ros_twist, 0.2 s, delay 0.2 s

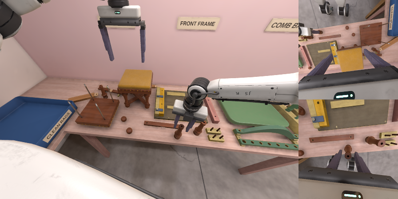R 446 -45 839, 0 0 -100, -2 -100 0, 51. L 520 260 1127, 0 0 -100, -23 97 0, 128. Base. Camera 146 27 1312, 66 23 -72, 33 -94 0

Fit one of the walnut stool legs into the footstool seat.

right_twist: {linear: {x: -0.001, y: 0.001, z: -0.017}, angular: {x: 0.00, y: 0.00, z: 0.00}}
right_gripper: {position: 0.051}
left_twist: {linear: {x: 0.000, y: 0.000, z: 0.000}, angular: {x: 0.00, y: 0.00, z: 0.00}}
left_gripper: {position: 0.128}
cmd_vel: {linear: {x: 0.000, y: 0.000}, angular: {z: 0.00}}
